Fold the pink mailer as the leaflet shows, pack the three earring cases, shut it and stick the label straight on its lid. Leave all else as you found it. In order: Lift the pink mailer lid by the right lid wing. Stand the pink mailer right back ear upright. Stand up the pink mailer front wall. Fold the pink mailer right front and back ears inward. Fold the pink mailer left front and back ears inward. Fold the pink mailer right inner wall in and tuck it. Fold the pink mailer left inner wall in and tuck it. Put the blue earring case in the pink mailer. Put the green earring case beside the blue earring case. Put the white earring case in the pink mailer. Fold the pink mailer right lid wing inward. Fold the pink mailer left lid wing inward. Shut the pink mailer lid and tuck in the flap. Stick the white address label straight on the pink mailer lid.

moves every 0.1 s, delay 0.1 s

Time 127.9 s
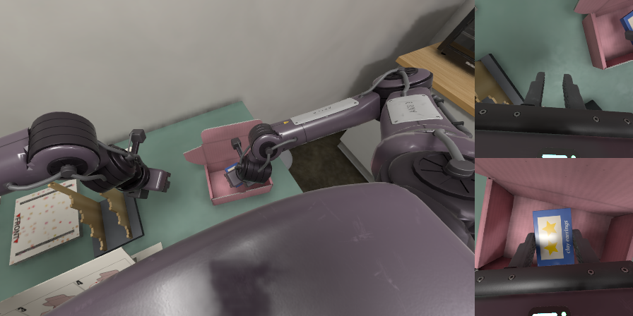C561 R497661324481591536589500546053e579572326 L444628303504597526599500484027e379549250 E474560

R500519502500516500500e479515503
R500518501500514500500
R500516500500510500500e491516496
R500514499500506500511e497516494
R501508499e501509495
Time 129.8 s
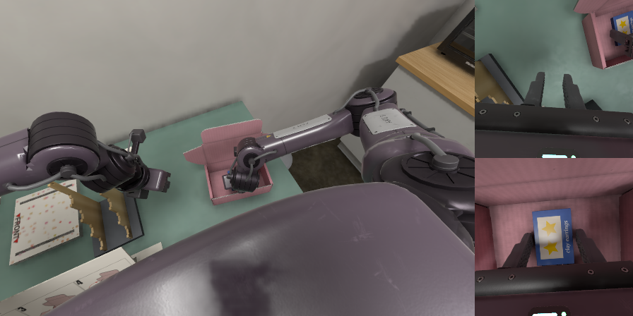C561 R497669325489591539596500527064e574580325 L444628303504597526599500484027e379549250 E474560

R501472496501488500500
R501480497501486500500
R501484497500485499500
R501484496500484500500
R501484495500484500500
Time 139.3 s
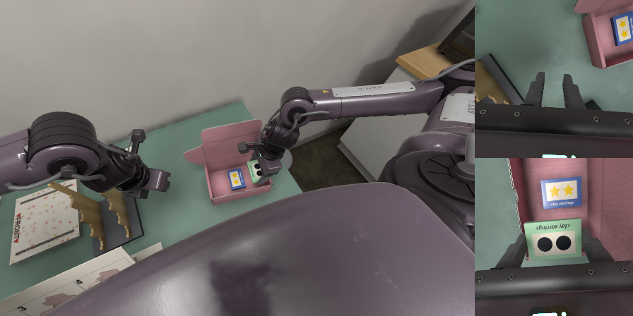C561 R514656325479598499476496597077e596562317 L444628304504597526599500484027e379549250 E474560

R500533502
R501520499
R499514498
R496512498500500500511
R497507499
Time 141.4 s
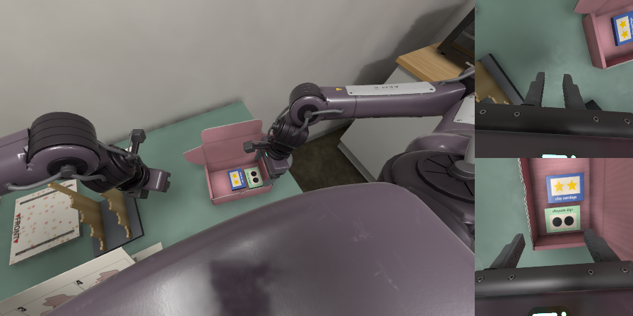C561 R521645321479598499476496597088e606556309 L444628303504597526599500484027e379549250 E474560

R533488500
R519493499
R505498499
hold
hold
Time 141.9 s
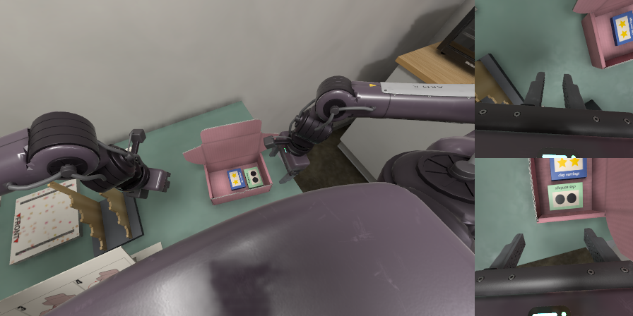C561 R530642322479598499476496597088e611551300 L444628304504597526599500484027e378549250 E474560

hold
hold
R501499498
hold
hold
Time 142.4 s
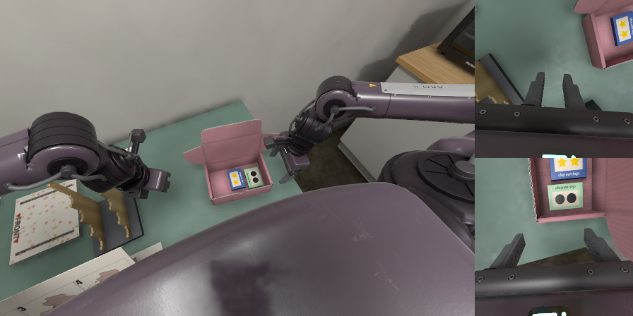C561 R530642322479598499476496597088e611551300 L444628304504597526599500484027e378549250 E474560

hold
B500500496
B498500483
B496499465
B495499450
B494499442
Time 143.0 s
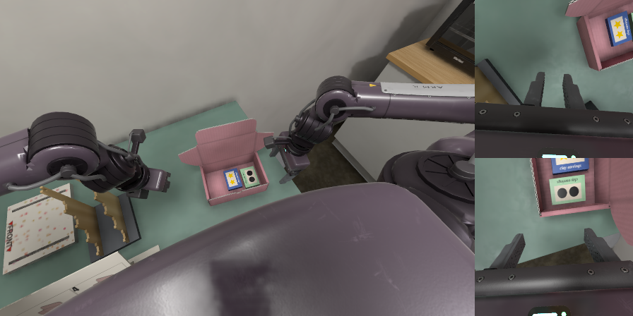C561 R531642322479598499476496597088e614551297 L444628303505596526599500484027e380549252 E474560

B493498439
B494498442
B495499451
B496500465
B498500483
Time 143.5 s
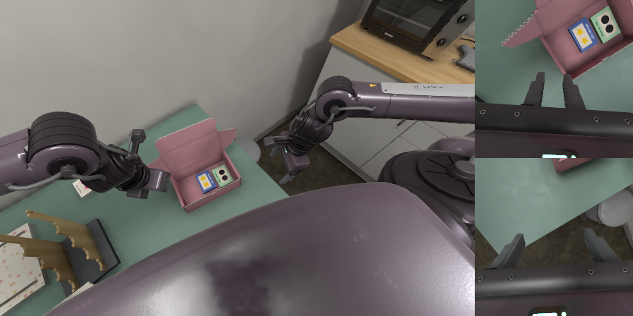C561 R530642322479598499476496597088e611551299 L444628304504597526599500484027e378549251 E474560

hold
hold
hold
hold
hold
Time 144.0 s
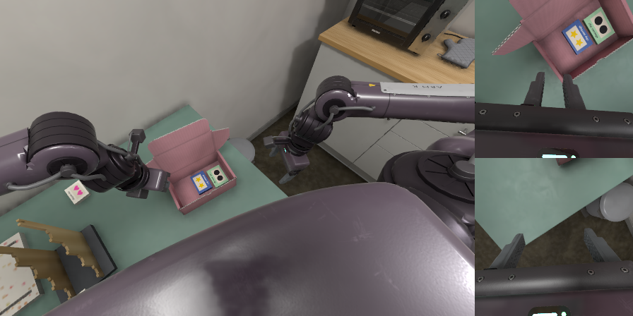C561 R530642322479598499476496597088e612551300 L444628304504597526599500484027e379549250 E474560

hold
hold
hold
L475496492500503500508e489487475
L451491485500507500516e478485445
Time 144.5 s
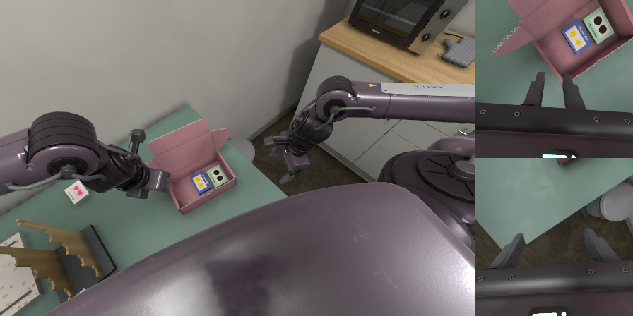C561 R530642322479598499476496597088e611552300 L443628303504597526599500483027e376546245 E474560

L442489482500508500500e479494435
L441492484499508500527e487499442
L442496491499508500500
L442498498499509501513
L443502506499511501500
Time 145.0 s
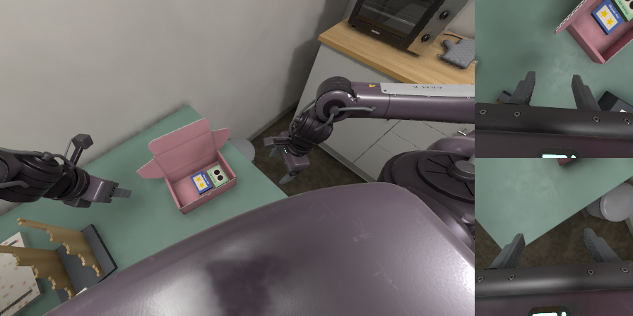C561 R530642322479598499476496597088e612551301 L411624297508597524595500468061e370546216 E474560

L445507512499512501512
L446513516499511501500
L447516518499511501510e499499517
L448520515500510501500e501499521
L449523513500510501509
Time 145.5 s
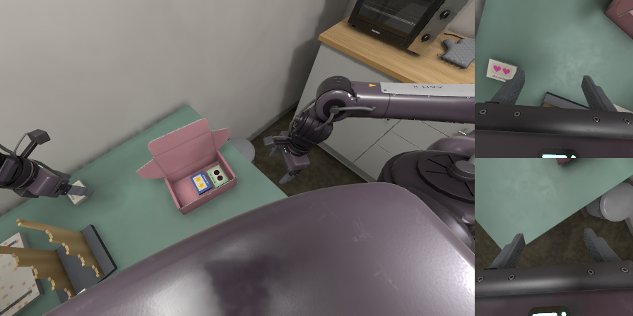C561 R530642322479598499476496597088e612551300 L380631305512597519586499449087e370546220 E474560

L450526510499509502500
L450529508500508502508
L450530506500508501500
L454528505500507501500e511511541
L473516504500504501500
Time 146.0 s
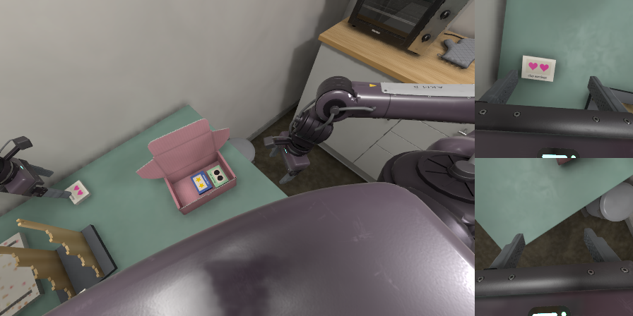C561 R530642322479598499476496597088e612551300 L352646310515598516576499435104e374551238 E474560

L492504501
L501499499
hold
hold
hold
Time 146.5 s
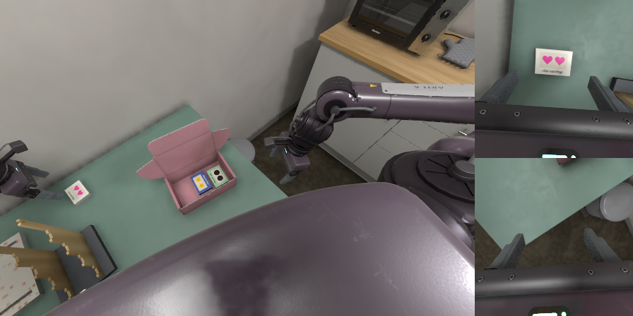C561 R530642322479598499476496597088e612551300 L347649311514598516575500434104e374552240 E474560

L502500500
L503500499
hold
hold
hold
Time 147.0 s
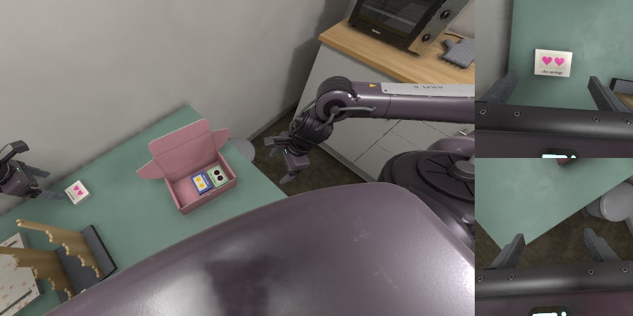C561 R530642322479598499476496597088e612551300 L348649311514598516575500434104e374552240 E474560

hold
L502518501
L503537502
L504544503500499500500
L504541503
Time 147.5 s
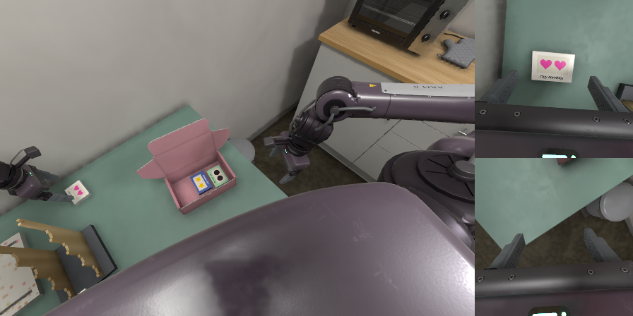C561 R530642322479598499476496597088e612551300 L348663312514598516575500434104e377560245 E474560

L504533501
L503522500
L501510499
L501503499
hold
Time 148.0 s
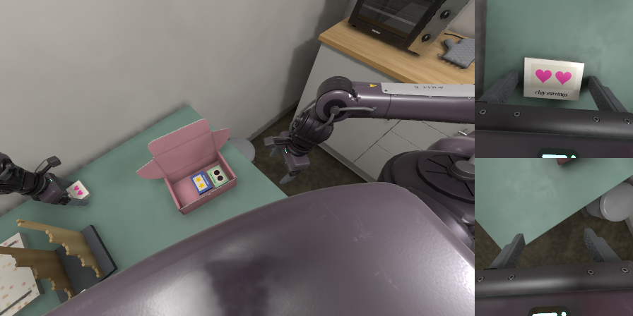C561 R530642322479598499476496597088e612551300 L349674313514598516575500434104e381567250 E474560

L501499499500500500460
L501499499500500500460
L501499499500500500460
hold
L501499498500500500460
L501499498500500500460
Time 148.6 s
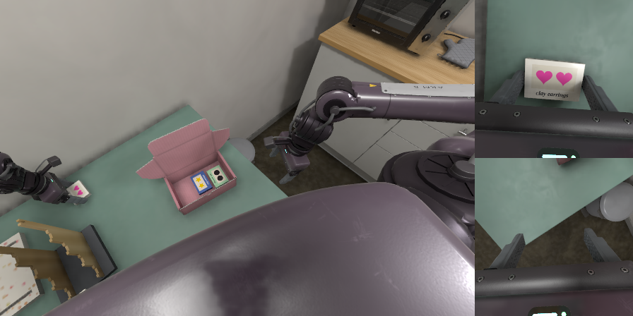C561 R530642322479598499476496597088e612551300 L349674313514598516575500434078e381567250 E474560

L501499498500500500490
L501499499500500500490
L501499499500500500490
L501499498500500500490
hold
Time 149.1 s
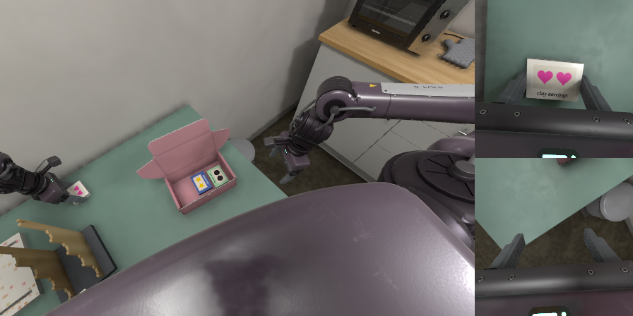C561 R530642322479598499476496597088e612551300 L349674313514598516575500434075e381567250 E474560

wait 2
L501499499
L501495499
L501477499
L504459498501501501500
L521458491501505501500
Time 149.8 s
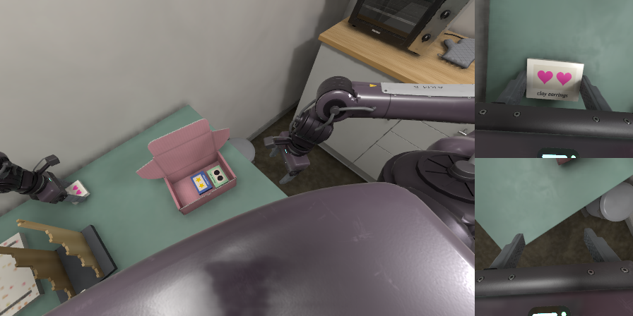C561 R530642321479598499476496597088e612551299 L349667313514598516575500434075e377561244 E474560

L540464486501510501500
L548467486501512502500
L549469486501512502500
L550472486502511501500
L551474486501511501500
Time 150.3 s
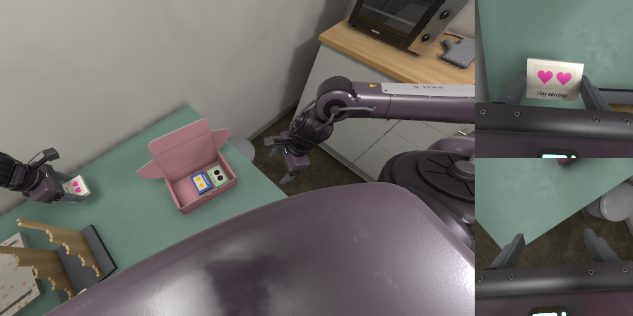C561 R530642322479598499476496597088e612551300 L371648307513598517562505422075e370551225 E474560

L553476486501510501500
L554480485501509501500
L555484485501508501500
L556487486500506500500e500495504
L557492488500505500500
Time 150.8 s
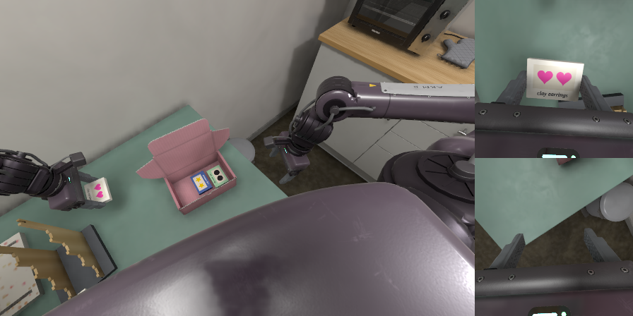C561 R530642322479598499476496597088e612551300 L401637299513598517547509412075e370548220 E474560

L557496492500504500500
L558501498499502499500
L557505504499500499500e509504545
L555512511499497498500e514506550
L553516517499496498500e519510553
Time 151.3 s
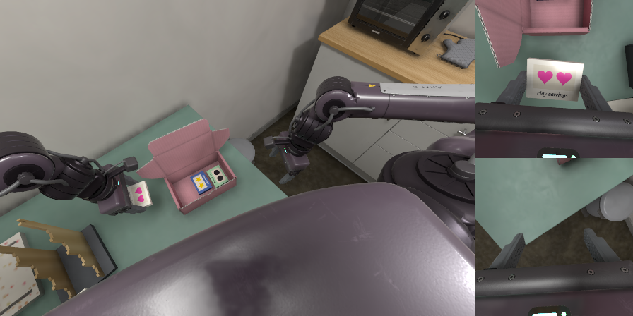C561 R530642322479598499476496597088e612551300 L432637298514598515544508411075e374550240 E474560

L551518521499495498500e524515552
L546517520500494498500e527516545
L528510511e516509525
L508503502500499499500
hold
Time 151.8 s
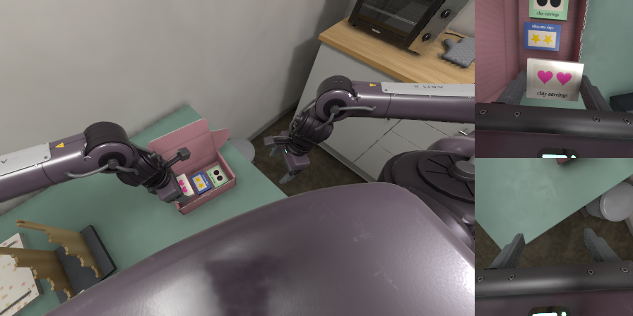C561 R530642322479598499476496597088e611551299 L454645307515598515552505415075e384556258 E474560

L498499498
L498502500
L495518507
L492536512
L493545510
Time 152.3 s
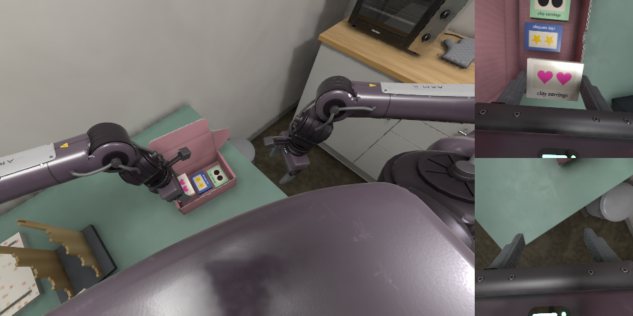C561 R530642322479598499476496597088e611551300 L453651309516598514552504415075e385560259 E474560

L495544505e507519504
L497532501
L499520500
L502514500
L503511501501500500513
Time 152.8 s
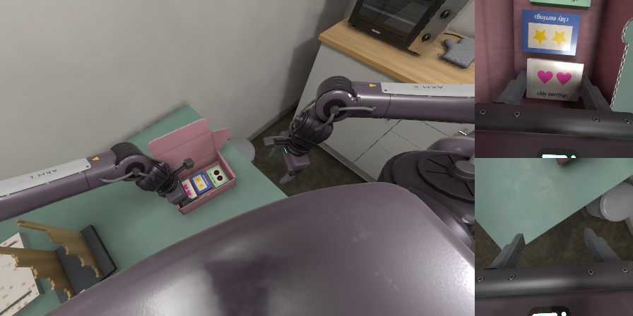C561 R530642322479598499476496597088e611551300 L451670312516598514552504415075e388568261 E474560

L501507500
hold
hold
hold
hold
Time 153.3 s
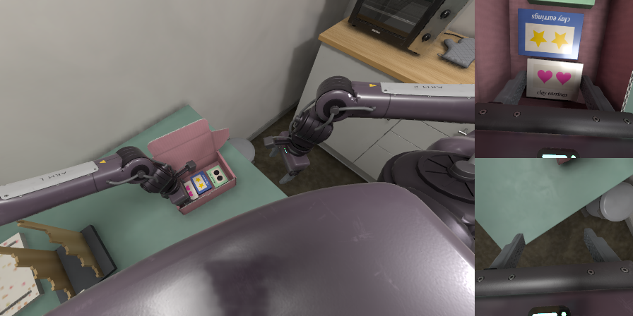C561 R530642322479598499476496597088e611551300 L452672312516598515552505415088e389569261 E474560

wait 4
L499499498
hold
hold
hold
R483498518496497508495 L499482498
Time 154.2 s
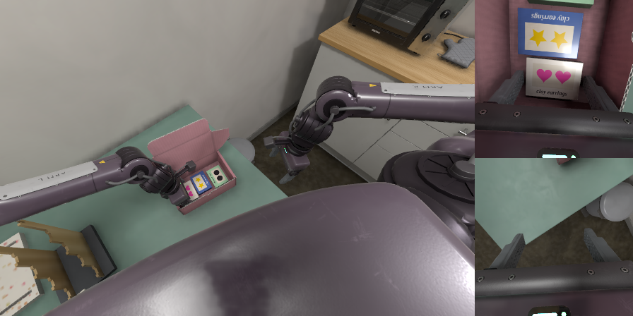C561 R530642322479598499476496597088e611551300 L452672312516598515552505415088e389569261 E474560

R467497537493493515489 L499466497
R461497544492492518500 L499461496
R461497543491492518483 L500463493e494479498
R462496542492492518500 L504464488e495480498
R462494542492493519495 L506468484500500499497
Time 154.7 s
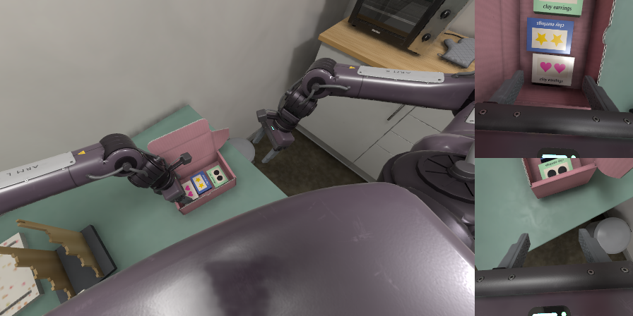C561 R513641342454587481464501593071e600558314 L452654310516598515552505415088e384559258 E474560

R463494542492493518500 L496483486502500493500
R463495541492493518494e450513535 L485499491505501487500
R463495539492493517500e441504535 L480505494506500485500
R466495538493494516500e435498531 L480505494506500486494
R479495527496497511500e452497520 L483509494506500489500
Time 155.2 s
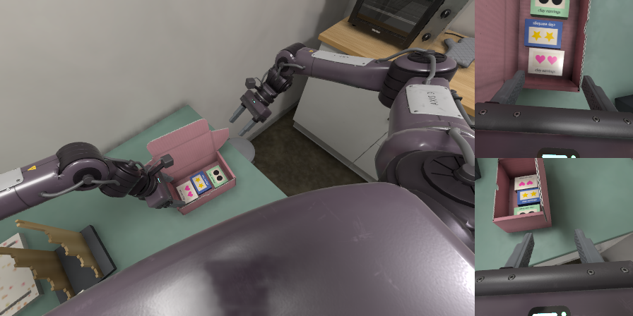C561 R492638365432562460450501587060e572562332 L447649305533592521552501415081e374560237 E474560

R495497510499499504500 L488514495505500492500
R503499500 L495513496503500495500
R502499498 L500508498
R489502492 L500506500
R472505483 L500506500
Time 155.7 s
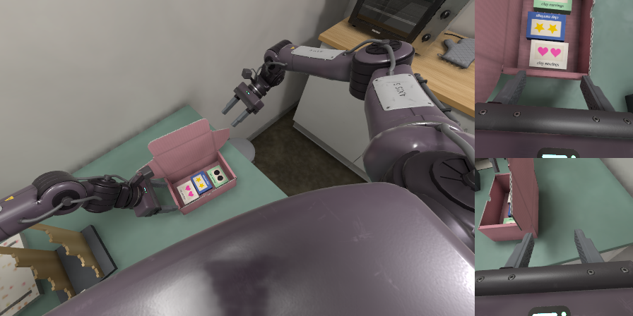C561 R488638370429556457449500586060e567562334 L442655303542587527552501415080e372563230 E474560

R476505475 L499508499
R493503470 L499514499500500500500
R506503467 L498516498
R509504465
R497503467
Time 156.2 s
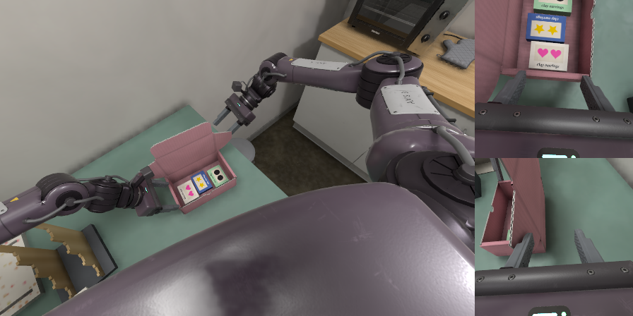C561 R482640356429556458449500586059e578567330 L442656305545585528552500414080e372564231 E474560

R480499470
R467496481
R461495493499500500460
R469497499499500500460 L499516499
R487498502500500500460
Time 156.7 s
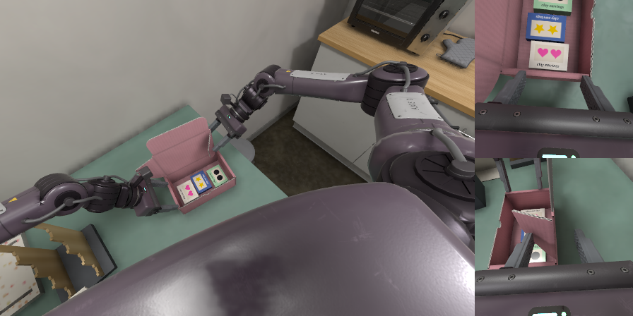C561 R469640346429556457449500586060e573570331 L442656305545585527551500414080e372564231 E474560

R498499501
hold
R500500501500500500460
hold
hold
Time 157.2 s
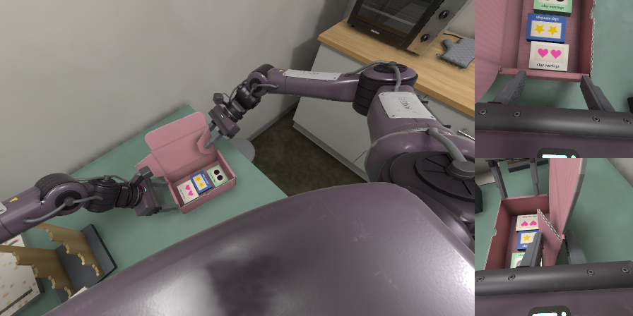C561 R468639346429556457448500586020e572570331 L442656305546585528551500414080e372564231 E474560

hold
hold
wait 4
R499500501500501500537
hold
hold
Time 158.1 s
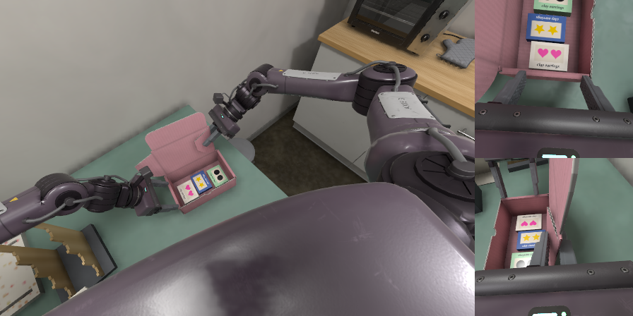C561 R468639346429556457449501586013e573570331 L442656305545585528551500414080e372564231 E474560

hold
hold
R500500500
hold
hold
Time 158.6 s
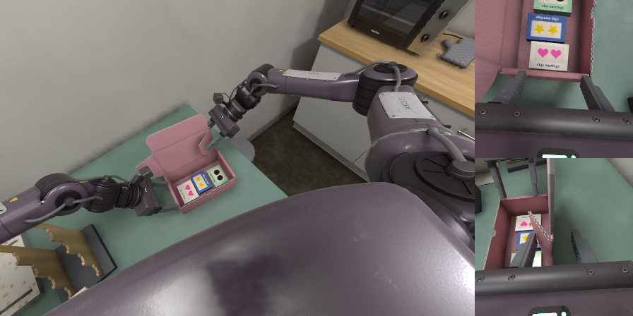C561 R468639346429556458449500586050e573570331 L442656305545585528551500414080e372564231 E474560

R503501500500500500510
R515502499
R526503499 L499512498
R529503502 L499502498
R527504502501499499505e514491495 L495491497499499502492
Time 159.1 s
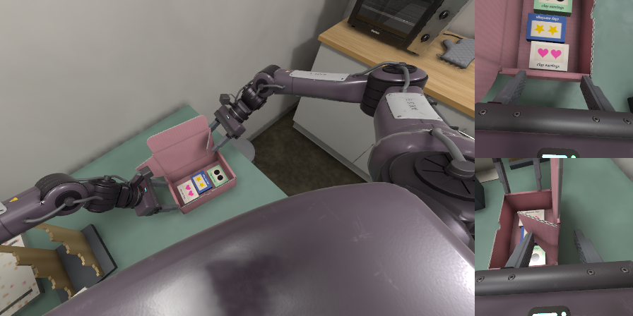C561 R476640346429556458449500586060e580569328 L442656305545585527551500414080e372563231 E474560

R523504494504499494500 L485482495502500497500
R520503485506500490505 L475478492504500493485
R518503480507500489500 L472479490505500492500
R516505482507500488504 L471480494506500492480
R510509485507500488500 L471482503505500492500e499491483
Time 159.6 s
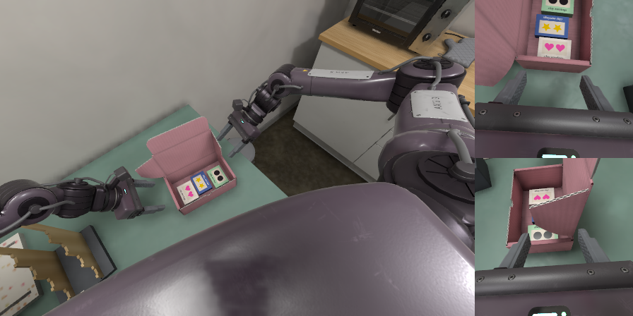C561 R488642340438570463449500586074e588563324 L432646301552579532552500414065e370558214 E474560

R504514487507500488504 L472486512504500493500e499493497
R502516487507500488500 L475490521503500495500
R502516487506500489500 L477493525502500496500
R501517489505500493500 L479494527502500497500
R502518492503500496500 L480494527502500497500
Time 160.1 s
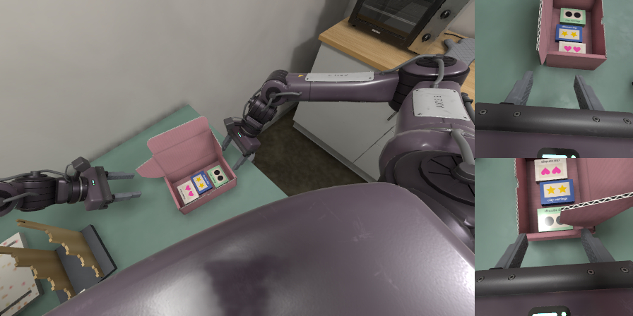C561 R490650333455585473449500586078e586564325 L417640311561571537552500414060e370557217 E474560

R502513496501500498500 L480494527502500497500
R501507499 L487496527503500496500
R500505500 L510500527505500493500
R501506500 L530504519505499492500
R501511500500500500503 L532504499505499493500
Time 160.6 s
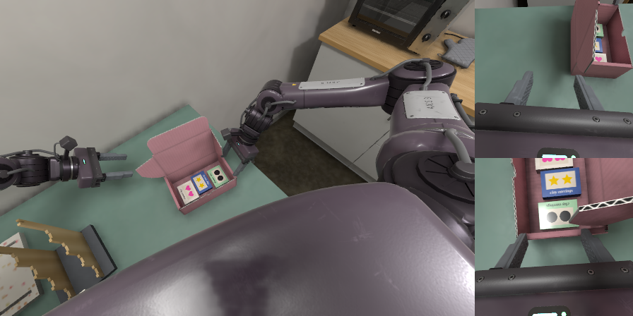C561 R490655332457587474449500586078e585565325 L415639326568562540551500414060e372561227 E474560

R502516500500500500503 L528503483504500495500
R502516500501500499503 L527504477e498501486
R502516499501500498503 L532505482500500499500e499501491
R502516498 L536501498
L536497513
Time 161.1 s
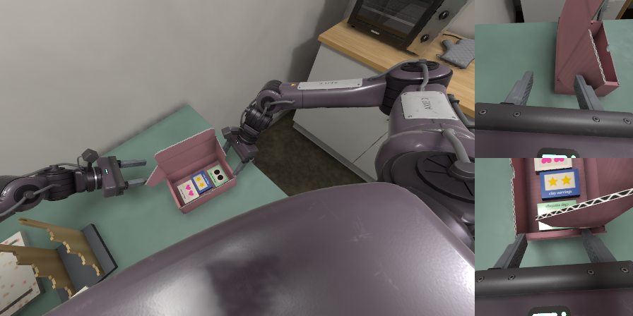C561 R490656334456586473449500586081e584566327 L430641320571556543552500414060e372564224 E474560

L529496526
L519496530
L509497519
L502499506
hold
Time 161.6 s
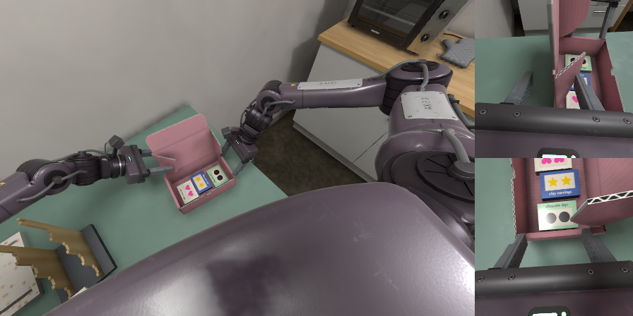C561 R489656333455585473449500586081e583566327 L440639330571556543551500414061e373567233 E474560

L500500501500499500460
L500500501500500500460
L500500501500500500460
hold
hold
